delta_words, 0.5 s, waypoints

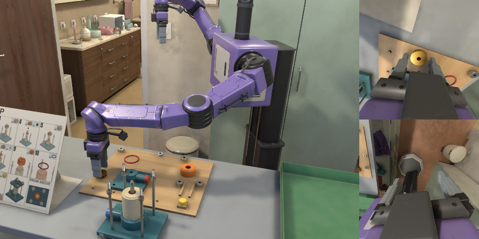R -79 277 1538, 0 100 0, -17 0 98, 94. L -265 639 978, 0 100 0, 11 0 99, 54. Base. Camera 676, 1 41 91, 100 -3 0

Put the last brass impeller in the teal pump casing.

R right 0 L down 11 near 1 tipaway 0 B500500500
